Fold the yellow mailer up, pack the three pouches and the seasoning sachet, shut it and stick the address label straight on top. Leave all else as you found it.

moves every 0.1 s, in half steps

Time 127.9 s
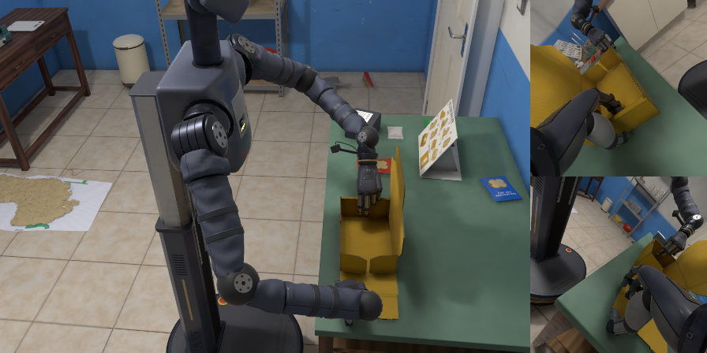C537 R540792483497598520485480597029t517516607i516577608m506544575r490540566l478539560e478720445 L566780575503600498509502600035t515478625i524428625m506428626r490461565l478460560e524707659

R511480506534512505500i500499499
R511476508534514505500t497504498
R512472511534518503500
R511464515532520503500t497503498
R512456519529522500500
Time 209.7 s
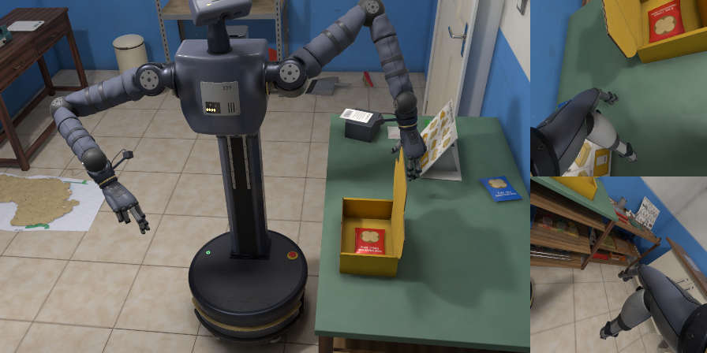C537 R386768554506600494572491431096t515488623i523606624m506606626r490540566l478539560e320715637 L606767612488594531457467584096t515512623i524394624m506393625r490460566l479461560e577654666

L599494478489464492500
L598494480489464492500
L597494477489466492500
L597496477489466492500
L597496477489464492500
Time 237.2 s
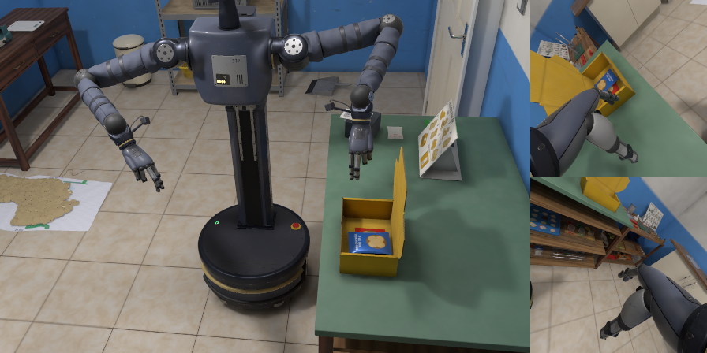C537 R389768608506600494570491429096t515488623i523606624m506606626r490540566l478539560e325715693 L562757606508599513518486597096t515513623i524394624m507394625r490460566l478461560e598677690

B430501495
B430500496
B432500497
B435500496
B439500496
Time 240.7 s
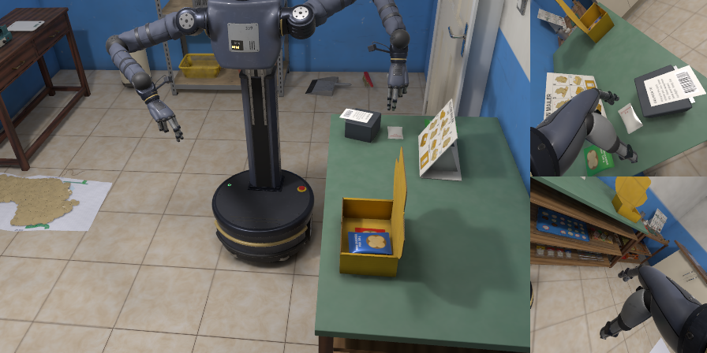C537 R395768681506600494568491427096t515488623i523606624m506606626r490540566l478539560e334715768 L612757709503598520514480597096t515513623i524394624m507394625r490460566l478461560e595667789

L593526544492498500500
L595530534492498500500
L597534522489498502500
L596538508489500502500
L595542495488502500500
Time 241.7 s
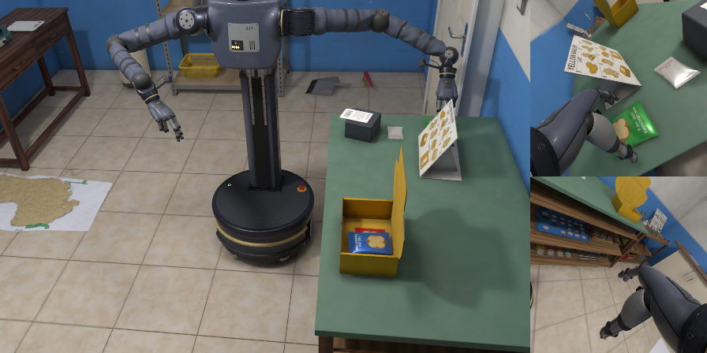C537 R395768681506600494568491427096t515488623i523606624m506606626r490540566l478539560e334715768 L661777709499600499518501598096t515513623i524394624m507394625r490460566l478461560e605703773

L526508493
hold
hold
hold
hold
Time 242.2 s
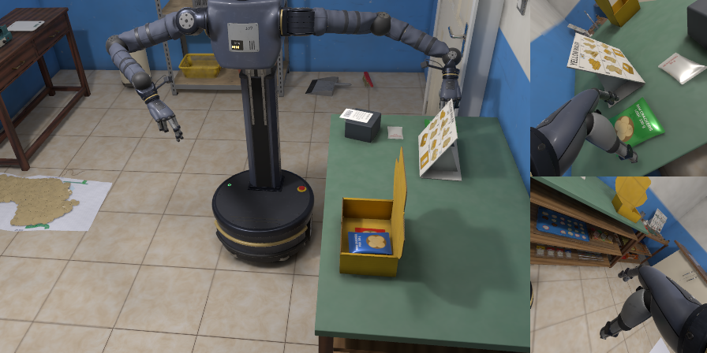C537 R395768681506600494568491427096t515488623i523606624m506606626r490540566l478539560e334715768 L662778709499600499518501598096t515513623i524394624m507394625r490460566l478461560e605705768

hold
hold
hold
hold
hold
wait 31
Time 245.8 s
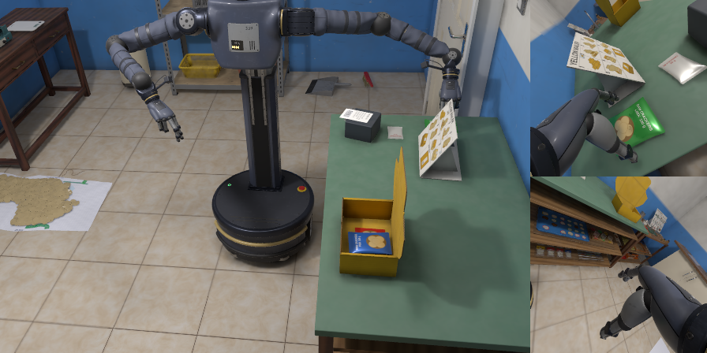C537 R395768681506600494568491427096t515488623i523606624m506606626r490540566l478539560e334715768 L662778709499600499518501598096t515513623i524394624m507394625r490460566l478461560e605705769

L500504498
L499526494
L496548489e493542484
L498546491e493546484
L499534496e495532487
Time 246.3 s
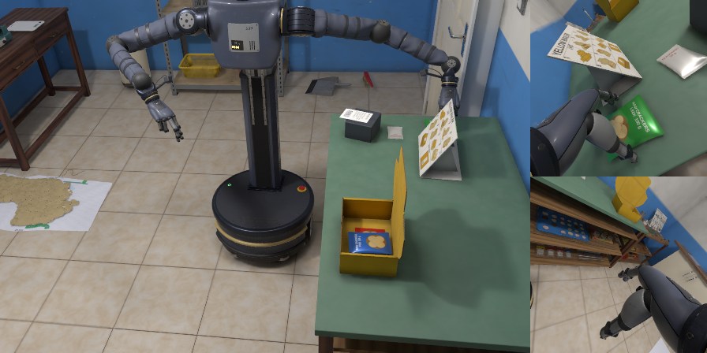C537 R395768680506600494568491427096t515488623i523606624m506606626r490540566l478539560e334715768 L662786707499600499518501598096t515513623i524394624m507394625r490460566l478461560e605712765

L500522500e493520492
L498516502t500491501i500508501m500505500
L498510502t500490501
L500506500t500492501i500507501m500506500
L502504500t500499500i500501500m500506500
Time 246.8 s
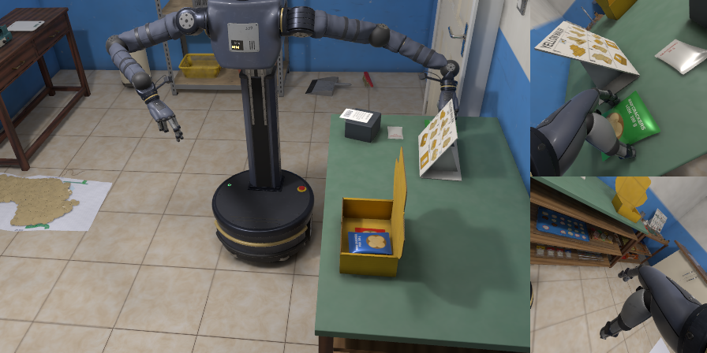C537 R395768681506600494568491427096t515488623i523606624m506606626r490540566l478539560e334714768 L662789707499600499518502598092t515506624i524400625m507399625r490460566l478461560e604715764

Lt500500501
Lt500492502i499504501m500502501
Lt500482502i499508502m500505501r500500498l501499498e495508503
L500502500500502500500t500474501i499512502m499509501r500500497
Lt500473501i499514502m499513501r500500497l501499497
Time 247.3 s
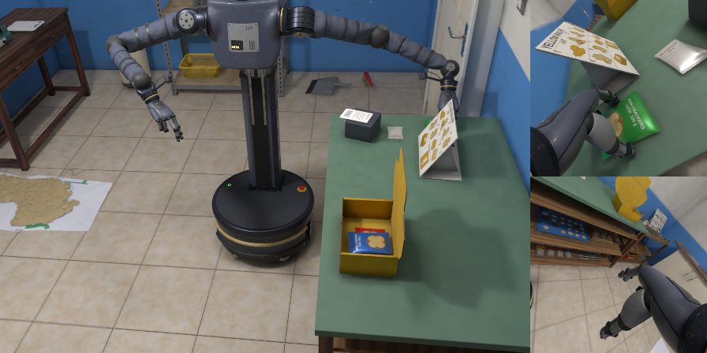C537 R395768681506600494568491427096t515488623i523606624m506606626r490540566l478539560e334715768 L662789707499600498518502598089t515504624i524400625m506399625r490460564l479460558e603717764

L500502500500500500500t501475501m500513500r500500497
Lr500500497l500500498
Lm500512500r500500497l500500498
hold
Lr500500497l500499498
hold
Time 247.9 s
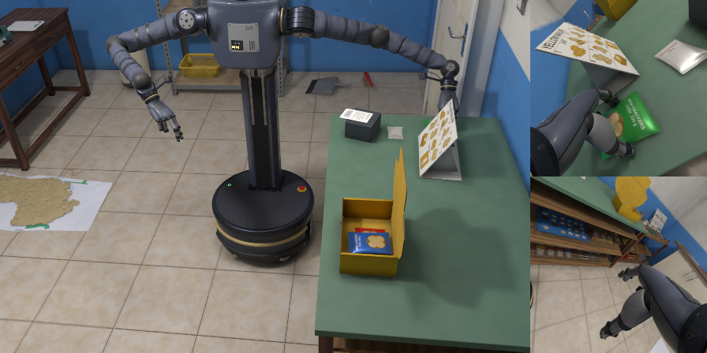C537 R395768681506600494568491427096t515488623i523606624m506606626r490540566l478539560e334715768 L662789707499600498518502598089t515504624i524400625m507400625r490460559l479459554e603717764

Lr500499497l500499498
hold
Lt500475501l500499498
Lr500499499
L500500500e498508502
L500498500e497510504
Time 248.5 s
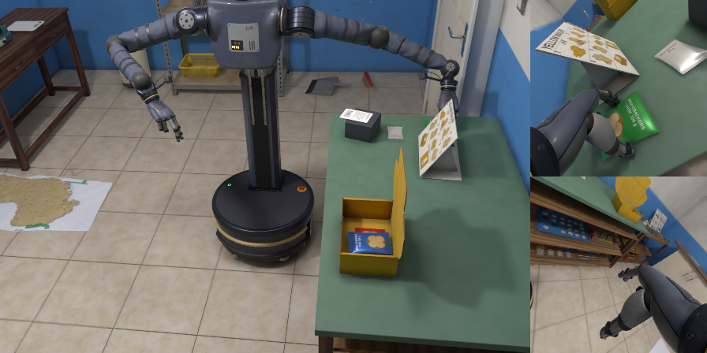C537 R395768681506600494568491427096t515488623i523606624m506606626r490540566l478539560e334715768 L662789707499600498518502598089t515504624i524400625m507400625r490458557l478458551e603717764

L500496500r499499499e497506504
L500490500e499500506
L502484502t501478500i500510501m500511500
L501474504
L496464509
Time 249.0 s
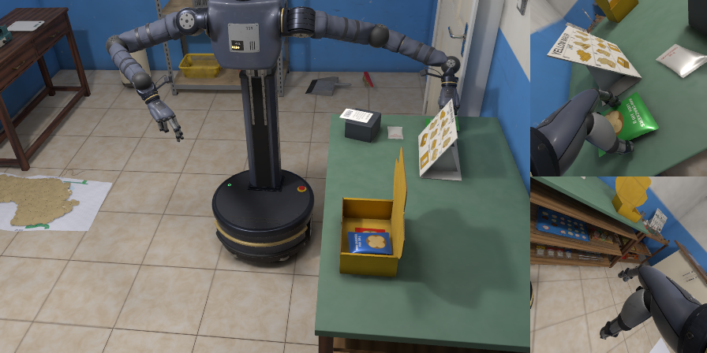C537 R395768680506600494568492427096t515488623i523606624m506606626r490540566l478539560e334715768 L662785708499600498518502598079t515498625i524407626m506400626r490458556l478458551e603717767

L489456514
L480448518
L477452520
L487472514
L495492503
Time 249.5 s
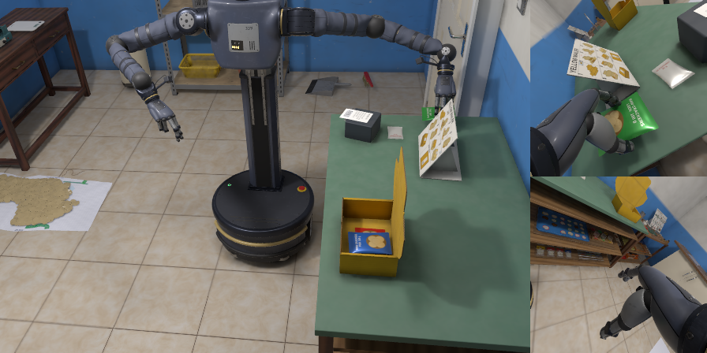C537 R395768681506600494568491427096t515488623i523606624m506606626r490540566l478539560e334715768 L658774712500600498518502598079t515497625i524407626m506400626r490458556l478458551e602712778

hold
L500500498t501481500i499506501m500515500r500499500
hold
hold
L498496500
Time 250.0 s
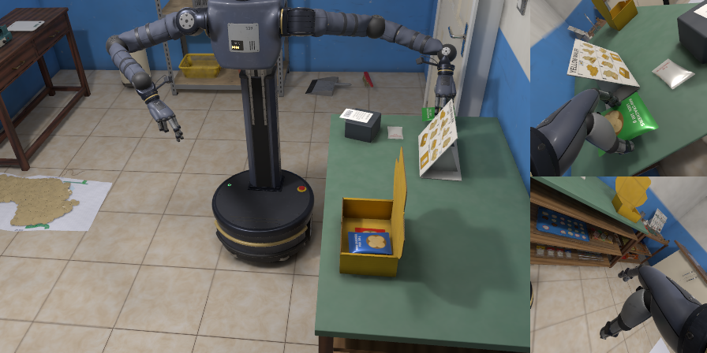C537 R395768681506600494568491427096t515488623i523606624m506606626r490540566l478539560e334715768 L658774712499600498518502598078t515497625i523408627m506401626r490457556l478458551e602712778

hold
hold
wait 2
Lt499481500m501514499
hold
hold
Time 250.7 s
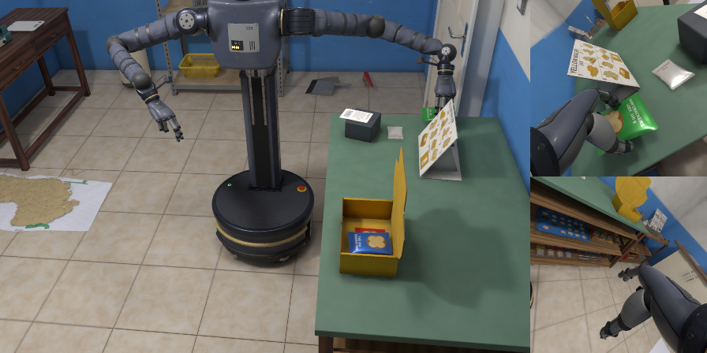C537 R395768681506600494568491427096t515488623i523606624m506606626r490540566l478539560e334715768 L658774712499600498518502598078t514497625i523408627m506400626r490457556l478458551e602711778

Lt501481500m501512499
hold
hold
hold
hold
hold
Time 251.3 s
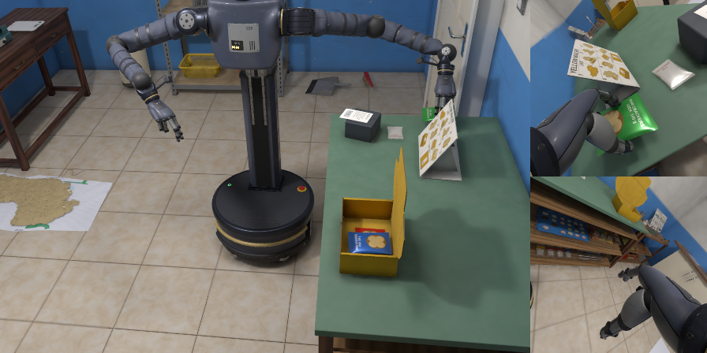C537 R395768681506600494568491427096t515488623i523606624m506606626r490540566l478539560e334715768 L658774712499600498518502598078t514497625i523408627m506400626r490457556l478458551e602711778

hold
hold
Lt502480500i500507500m500513500
hold
hold
hold
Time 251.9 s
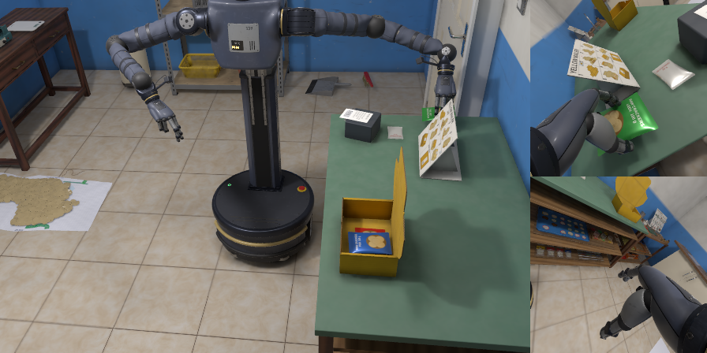C537 R395768681506600494568491427096t515488623i523606624m506606626r490540566l478539560e334715768 L658774712499600498518502598078t514497625i524408626m506400626r490457556l478458551e602711778

hold
hold
hold
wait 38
L466486507504498499500
L434472513509496498500
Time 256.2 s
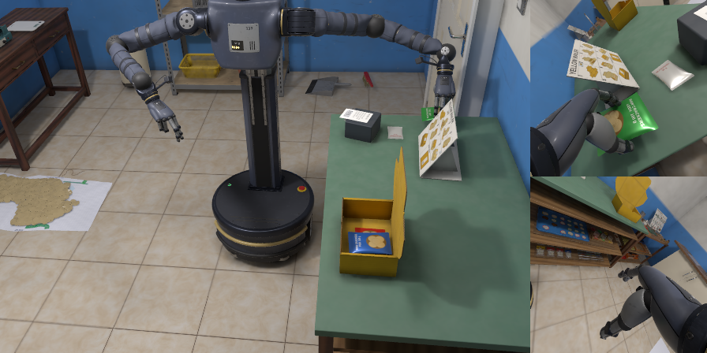C537 R395768680506600494568492427096t515488623i523606624m506606626r490540566l478539560e334715768 L655773712499600500517501598078t514497625i524408626m505399626r490457556l478458551e601710781

L419464518511496498500
L419464514509496498500
L420468502509496498500
L420472490510496500500
L423476478510498502500
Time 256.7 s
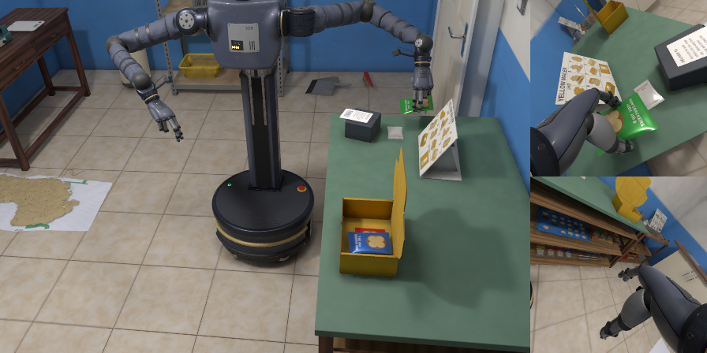C537 R395768681506600494568492427096t515488623i523606624m506606626r490540566l478539560e334715768 L633765714502600509513491599078t514497625i524408626m505399626r490457556l478458551e595700797

L425478468508500500500
L430480455506502499500
L433484447504504501500
L437488442504504501500
L437490442504502501500
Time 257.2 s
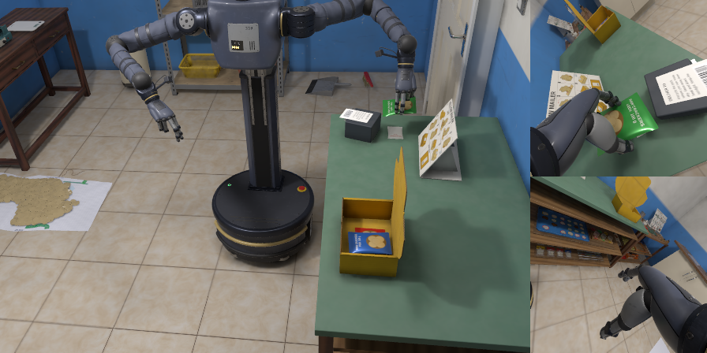C537 R395768681506600494568491427096t515488623i523606624m506606626r490540566l478539560e334715768 L615760702502599515515485598078t514497625i524408626m505399626r490457556l478458551e598692792

L437490442502502500500
L436490444500502498500
L434492445e519500457
L434494445498500498500
L434494445496500497500
